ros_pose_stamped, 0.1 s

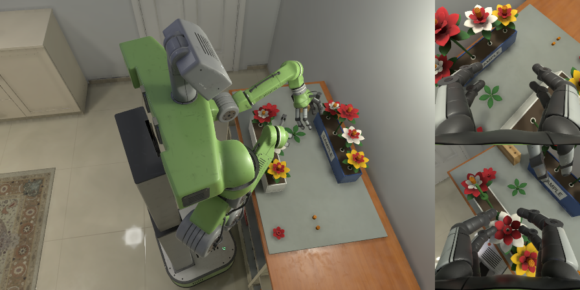R 435 45 269, 47 41 -78, 65 -76 0, 33, tips 18 -25 146, 18 24 146, -18 29 147, -18 -29 146. L 616 62 272, 31 -54 -78, -87 -50 0, 85, tips 18 51 147, 18 -51 147, -18 -51 147, -18 51 147. Base. Camera -101 -500 1314, 22 48 -85, 92 -39 2
right_pose: {position: {x: 0.4350, y: 0.0449, z: 0.2691}, orientation: {x: -0.885, y: -0.327, z: -0.310, w: 0.116}}
right_gripper: {position: 0.0331}
right_thumb: {thumb_x: 0.0184, thumb_y: -0.0251, thumb_z: 0.1458}
right_index: {index_x: 0.0184, index_y: 0.0240, index_z: 0.1456}
right_middle: {middle_x: -0.0184, middle_y: 0.0286, middle_z: 0.1467}
right_ring: {ring_x: -0.0184, ring_y: -0.0286, ring_z: 0.1465}
left_pose: {position: {x: 0.6161, y: 0.0621, z: 0.2718}, orientation: {x: 0.817, y: -0.474, z: 0.284, w: 0.166}}
left_gripper: {position: 0.0853}
left_thumb: {thumb_x: 0.0183, thumb_y: 0.0505, thumb_z: 0.1470}
left_index: {index_x: 0.0184, index_y: -0.0507, index_z: 0.1467}
left_middle: {middle_x: -0.0184, middle_y: -0.0511, middle_z: 0.1471}
left_ring: {ring_x: -0.0184, ring_y: 0.0513, ring_z: 0.1469}
base: {forward: 0.0000, left: 0.0000, turn_left: 0.000}

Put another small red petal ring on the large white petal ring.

right_pose: {position: {x: 0.4348, y: 0.0453, z: 0.2655}, orientation: {x: -0.885, y: -0.327, z: -0.310, w: 0.116}}
right_gripper: {position: 0.0334}
right_index: {index_x: 0.0184, index_y: 0.0238, index_z: 0.1458}
right_middle: {middle_x: -0.0184, middle_y: 0.0257, middle_z: 0.1456}
right_ring: {ring_x: -0.0184, ring_y: -0.0252, ring_z: 0.1459}
left_pose: {position: {x: 0.6160, y: 0.0621, z: 0.2719}, orientation: {x: 0.817, y: -0.474, z: 0.283, w: 0.166}}
left_gripper: {position: 0.0855}
left_thumb: {thumb_x: 0.0183, thumb_y: 0.0507, thumb_z: 0.1470}
left_index: {index_x: 0.0184, index_y: -0.0506, index_z: 0.1465}
left_middle: {middle_x: -0.0184, middle_y: -0.0508, middle_z: 0.1472}
left_ring: {ring_x: -0.0184, ring_y: 0.0520, ring_z: 0.1468}
base: {forward: 0.0000, left: 0.0001, turn_left: 0.000}
